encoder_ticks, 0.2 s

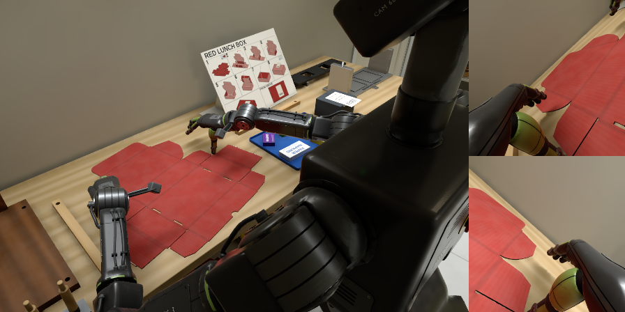R joints 52 23 -50 62 28 -32 25, 718 -153 835, 39 10 -92, 89 21 40, 96, tips 16 -9 124, 21 106 124, 4 106 125, -13 107 122, -28 104 102. L joints 35 32 -34 85 30 -42 15, 640 208 833, 35 -9 -93, -90 25 -36, 96, tips 16 10 124, 21 -106 124, 4 -106 125, -13 -107 122, -28 -104 102. Torso joints 401. Base. Camera -106 433 1482, 61 -54 -58, -68 -73 -3
2637,2307,1474,2754,2370,1680,2329,96,16,-9,124,21,106,124,4,106,125,-13,107,122,-28,104,102,2446,2415,1659,3015,2395,1565,2221,96,16,10,124,21,-106,124,4,-106,125,-13,-107,122,-28,-104,102,401,0,0,2048

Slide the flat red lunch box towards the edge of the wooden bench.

2579,2367,1490,2877,2351,1643,2356,96,18,-14,123,21,106,124,4,106,125,-13,107,122,-28,104,102,2417,2416,1668,3053,2365,1559,2246,96,20,13,123,21,-106,124,4,-106,125,-13,-107,122,-28,-104,102,401,0,0,2048
